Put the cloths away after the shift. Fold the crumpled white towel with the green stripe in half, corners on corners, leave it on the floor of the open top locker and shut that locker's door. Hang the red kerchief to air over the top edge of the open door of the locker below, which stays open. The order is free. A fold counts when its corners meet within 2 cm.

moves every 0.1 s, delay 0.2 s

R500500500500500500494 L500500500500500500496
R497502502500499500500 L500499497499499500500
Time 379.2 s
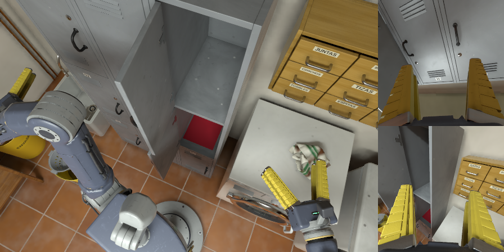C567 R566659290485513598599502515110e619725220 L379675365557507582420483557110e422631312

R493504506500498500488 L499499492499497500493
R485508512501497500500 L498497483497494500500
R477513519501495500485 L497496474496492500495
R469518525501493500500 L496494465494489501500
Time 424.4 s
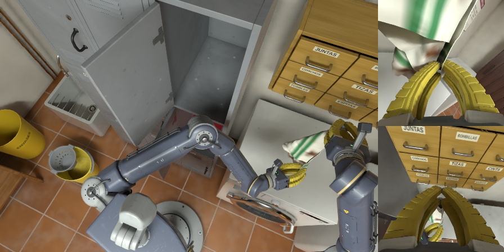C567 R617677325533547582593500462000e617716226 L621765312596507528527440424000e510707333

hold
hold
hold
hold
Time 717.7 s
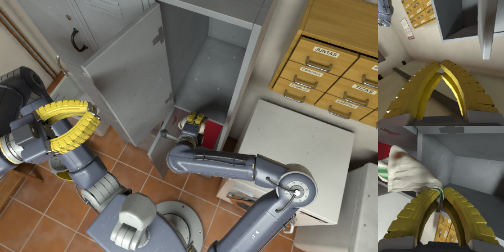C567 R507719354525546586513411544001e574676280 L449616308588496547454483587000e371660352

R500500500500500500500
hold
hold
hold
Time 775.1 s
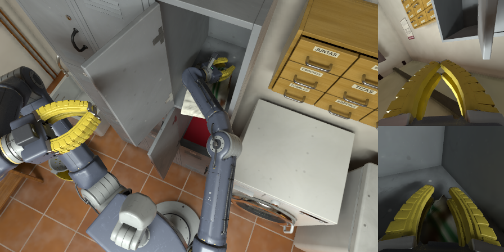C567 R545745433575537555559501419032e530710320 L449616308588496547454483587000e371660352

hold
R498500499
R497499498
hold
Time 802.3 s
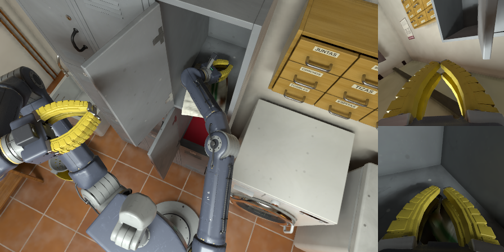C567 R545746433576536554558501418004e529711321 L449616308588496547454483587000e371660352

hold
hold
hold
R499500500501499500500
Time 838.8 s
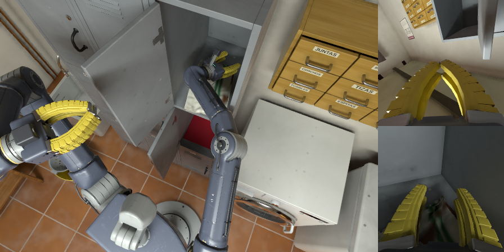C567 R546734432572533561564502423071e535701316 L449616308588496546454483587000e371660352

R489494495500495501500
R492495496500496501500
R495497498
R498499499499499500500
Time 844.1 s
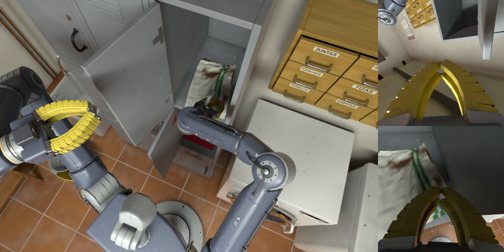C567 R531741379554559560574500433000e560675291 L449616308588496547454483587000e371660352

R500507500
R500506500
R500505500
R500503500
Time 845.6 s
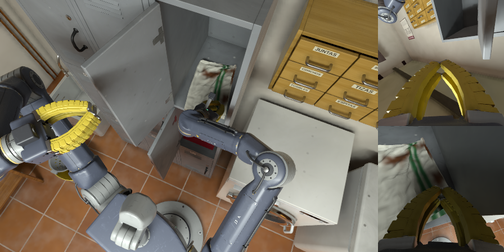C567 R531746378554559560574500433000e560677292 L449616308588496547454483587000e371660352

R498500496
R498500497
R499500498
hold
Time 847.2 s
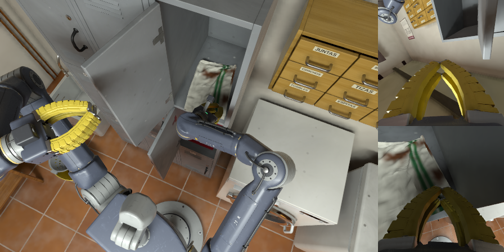C567 R530746376554559560574500433000e560676292 L449616308588496547454483587000e371660352

R499500498
R499500498
hold
hold
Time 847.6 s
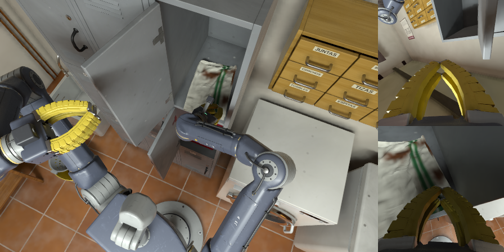C567 R529746375554559560574500433000e560676291 L449616308588496547454483587000e371660352

hold
R500500499
R499500499
R499500498
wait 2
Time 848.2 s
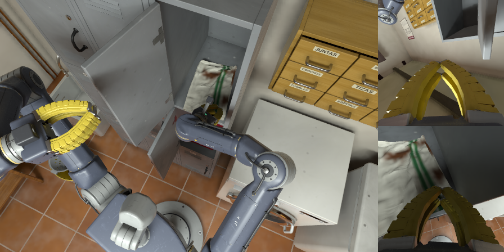C567 R529746374554559560574500433000e560676291 L449616308588496547454483587000e371660352

hold
R500500500
R499500499
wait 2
R500500499
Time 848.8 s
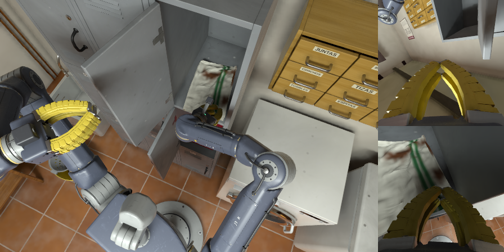C567 R529746374554559560574500433000e560675291 L449616308588496547454483587000e371660352

hold
R499499499
hold
R499500499
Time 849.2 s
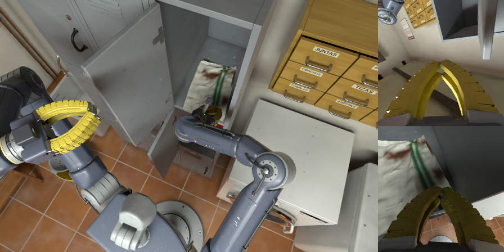C567 R529746373554559560574500433000e560675291 L449616308588496547454483587000e371660352

hold
hold
hold
R500498500
R500497500
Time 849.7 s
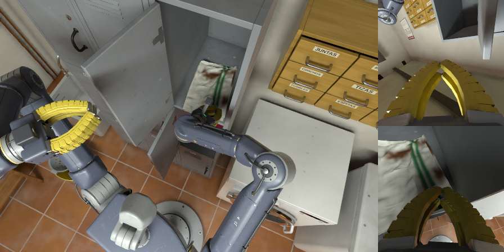C567 R528746373554559560574500433000e560675291 L449616308588496547454483587000e371660352

R500494500
R499492501
R498489504500499500500
R497489507500498500500
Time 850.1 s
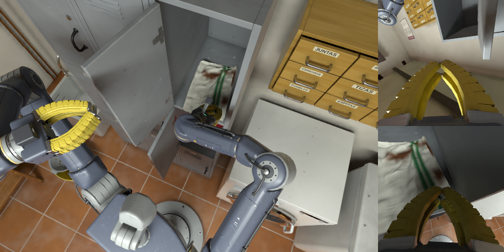C567 R528743373554559560574500433000e559674290 L449616308588496547454483587000e371660352

R496490512501496500500
R494492518501493500540
R492494524500491499540
R490495527500490499540
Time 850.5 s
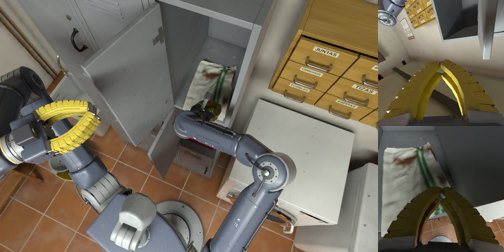C567 R527739378551559563578500437000e560674290 L449616308588496547454483587000e371660352

R489495528501489500540
R490495528501489500539
R491495528501489500500
R490496528501489500500
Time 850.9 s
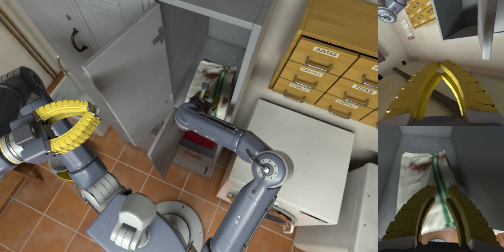C567 R523737390541558570586500449038e560679293 L449616308588496547454483587000e371660352

R490497527501490500500
R491500526501491500500
R492502525501493500500e496512510
R494505524501495500500e495512511
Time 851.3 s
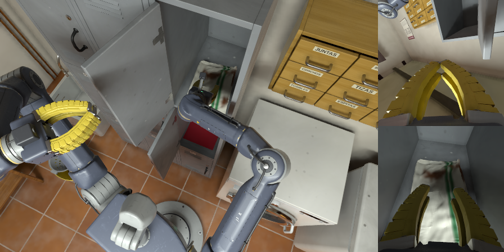C567 R519736401531558575593500462052e560684297 L449616308588496547454483587000e371660352

R494507522501496500500e495513511
R495509519500496500500e496514510
R496510515500497500500e497512508
R497509511501498500500
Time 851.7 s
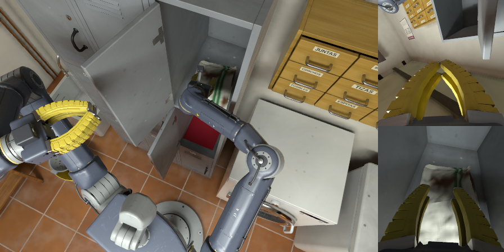C567 R516739411526558577595500468052e558690302 L449616308588496547454483587000e371660352

R498510506
R499510503500499500500
R500509501
R500508500
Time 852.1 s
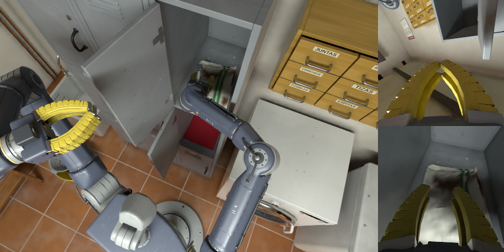C567 R515743414525557578595500470052e557693304 L449616308588496547454483587000e371660352

R500506500
R500504500
hold
hold
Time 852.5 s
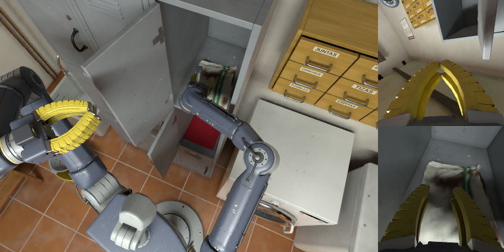C567 R516745414524557578595500470052e558695305 L449616308588496547454483587000e371660352

hold
R500500500
R500501500
hold
R501502501
R502502503500501500500
R502501505500502500500
R503501507500503500500
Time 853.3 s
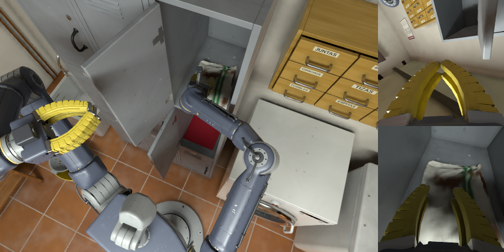C567 R516746415525557578595500470052e557695305 L449616308588496547454483587000e371660352

R504502508500503500500
R504501508500503500500
R503501508500503500500
R503502507500503500500
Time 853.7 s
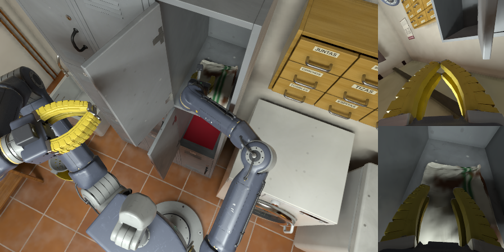C567 R517746417528557577594500466052e555696307 L449616308588496547454483587000e371660352

R503501507500503500500
R503501507500503500500
R503501507
R502501505500502500500
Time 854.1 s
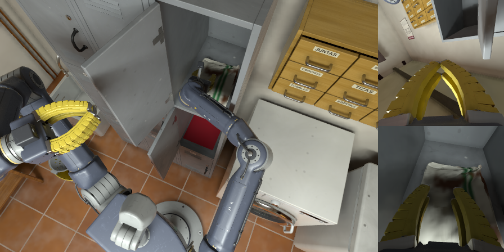C567 R518746420531558576593500462052e552697309 L449616308588496547454483587000e371660352

R502500504
R501496501
R501490500
R502485498
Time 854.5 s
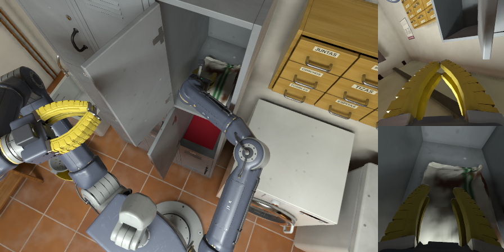C567 R519745422532558575592500460052e551697309 L449616308588496547454483587000e371660352

R501483496500500500508
R502482489
R502481480499500500516
R503481472498501501500
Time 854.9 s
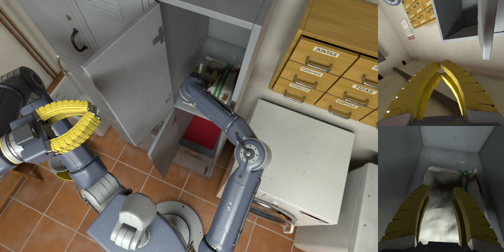C567 R520739420532558575592500461052e552693307 L449616308588496547454483587000e371660352

R503481467498501501521
R503481465498501501500
R503482465497501501500
R503485465497503501500
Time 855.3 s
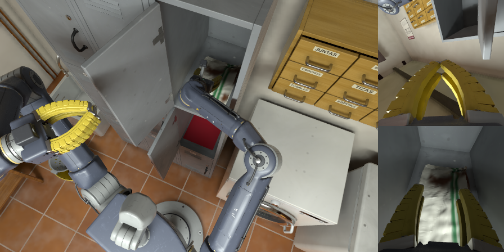C567 R521731406532559574592500460076e558684299 L449616308588496546454483587000e371660352

R502489466497505501500
R501493466497507502500
R501496467497509502500
R501497467497510502500e494480486
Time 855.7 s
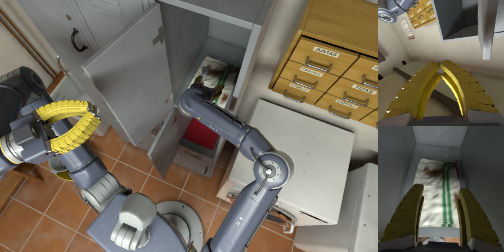C567 R521726392536563569589500454076e561676291 L449616308588496546454483587000e371660352

R501497468496510501500
R501497473497508501500
R501498481498506501500
R501499490
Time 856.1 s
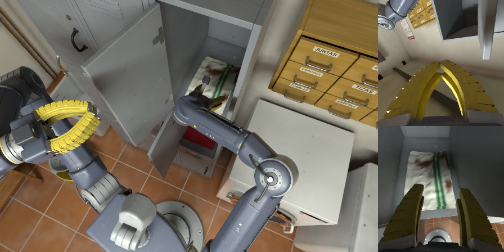C567 R522724379543566562582500443076e559668285 L449616308588496546454483587000e371660352

hold
R500500500499500500500
hold
hold
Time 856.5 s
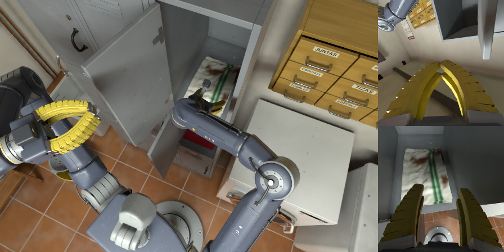C567 R522724376544567560581500441076e558667284 L449616308588496547454483587000e371660352

R495501499500498500500 L495502502500502499500
R491502498499495501500 L488504506499504499500
R486503497498491502500 L477506513499506498500
R482503495497488502500 L470508518499508497500
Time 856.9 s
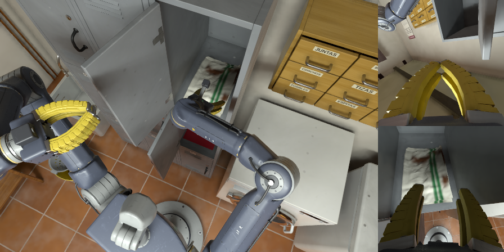C567 R520724376542567561583500444076e559667284 L447617309590496544456484588000e369663354

R478503493497485502500 L465510526499511496500
R476504491497483503500 L463511533499512497500
R476505489497483503500 L466510540499512497500
R477504488497482503500 L473510543498512498500
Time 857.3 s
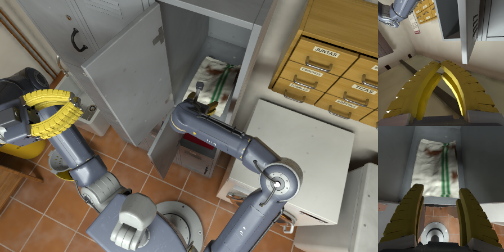C567 R511726373527571565592501462076e564670283 L433621320595492531468487594000e361681366

R477504488497482503500 L482511546497511498500
R479504487498483503500 L491511547496511497500
R480504486499484503500 L503511546495510497500e495547515
R482504486499484503500 L511512544495510496500e499542513
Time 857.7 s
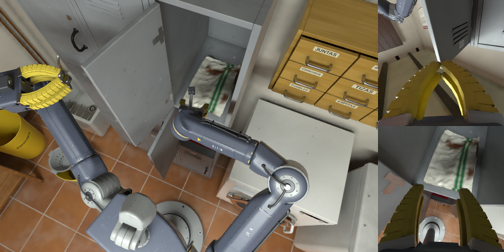C567 R501727368507574567599503486076e570675283 L425625339598489515484492598000e357705375

R483505485498483504500 L521513538495509496500
R483505484499482504500 L529514532496509495500
R484506483499482504500 L533512520497507496500
R484506482500482504500 L532509508498505496500
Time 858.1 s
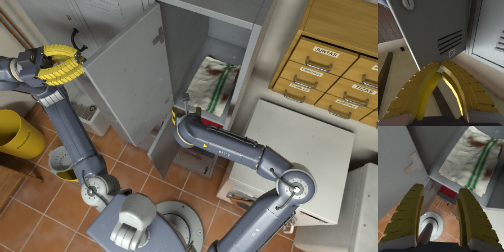C567 R494729362488575565599508510076e577682282 L433631355599483501498499600000e359721382

R486506482500483505500 L528505497
R487506481501483506500 L524503491
R489506482501483507500 L520501487500499500500
R490506482502483507500 L520501486500498500500
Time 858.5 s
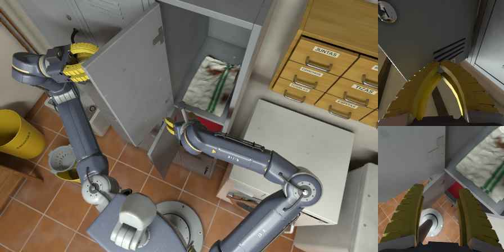C567 R487731354467573560593514534076e585691281 L445633355598479497503501600000e367724386

R493507484502483508500 L520500487500496501500
R495508484503484509500 L520500487500495501500
R503516485502486511500e525546490 L521500486500493501500
R510527486500488512500 L522500488500492502500
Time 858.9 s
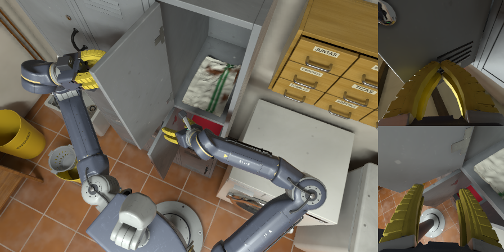C567 R484734347446566552580522556076e594706280 L453633350598480502498500600000e371718387

R518538487498491513500 L525500488500491502500
R521544488497494513500 L528500489500490502500
R522547489496497512500 L529500490500490502500
R521549488496499511500 L530500492500490502500
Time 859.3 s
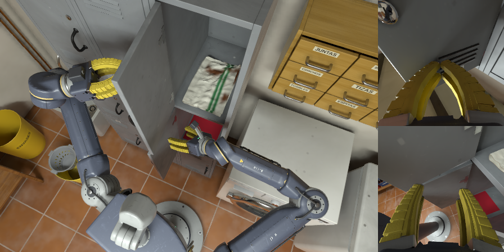C567 R490748341428555543567535566076e605732271 L464633345597483515485500599000e376707386

R519549488496501511500 L531501495499490502500
R518549488496503512500e510554462 L532500496499489502500
R514548489498505513500 L533500499499489502500
R510546491500507514500 L533500501500490501500
